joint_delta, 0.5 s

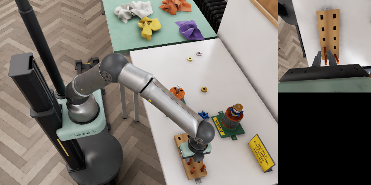R joints 44 34 -1 82 1 64 46, 459 -409 88, 0 0 -100, 100 -2 0, 22. Torso joints 440. Base. Camera 176 -701 976, 14 60 -79, 97 -23 0

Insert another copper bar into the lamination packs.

R500501500502500497500478 B500500500
